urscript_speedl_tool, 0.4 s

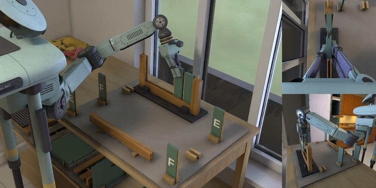R 182 841 1573, 35 87 -35, -72 1 -69, 11. Base. Camera 1036, 1 52 85, 100 -1 0

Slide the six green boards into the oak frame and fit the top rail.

speedl(in_tool([0.007, 0.003, 0.020, -0.02, -0.01, -0.02]), a=5)
rq_move(252)
set_base([0.000, 0.000, 0.000])
